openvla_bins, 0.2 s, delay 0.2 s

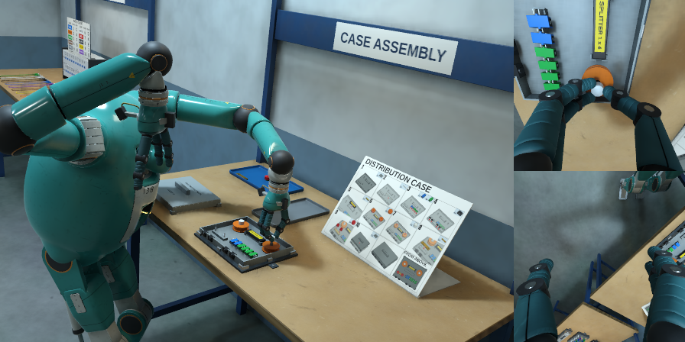R -223 -1 1100, -9 93 34, 19 -32 93, 126, tips 0 -75 146, 12 74 147, -12 74 147. L 50 194 1568, -9 94 34, 79 -14 59, 9, tips 0 13 145, 12 -12 146, -12 -13 146. Base. Camera 780, 9 -93 -34

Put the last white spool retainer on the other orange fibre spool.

128 128 128 128 128 128 255 128 128 128 128 128 128 128 128 128 128 133 130 129 128 128 0 128 128 128 128 128 128 128 128 128 128 128 128
